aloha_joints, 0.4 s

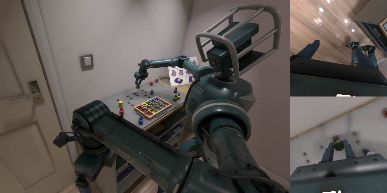R joints 95 62 -100 91 -111 75 -109, 550 -424 125, 32 -25 -91, -63 -78 0, 30. L joints -9 108 16 103 109 -93 17, 375 450 246, 0 0 -100, 0 -100 0, 110. Torso joints 360. Base. Camera 221 643 650, 20 -84 -51, -96 -28 8
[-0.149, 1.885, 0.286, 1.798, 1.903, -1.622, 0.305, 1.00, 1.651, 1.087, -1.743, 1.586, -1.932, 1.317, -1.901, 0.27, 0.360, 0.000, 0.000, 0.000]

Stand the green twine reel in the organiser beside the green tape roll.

[-0.148, 1.887, 0.287, 1.797, 1.905, -1.624, 0.304, 1.00, 1.671, 1.107, -1.750, 1.922, -1.971, 1.524, -1.430, 0.00, 0.358, 0.000, 0.000, 0.000]
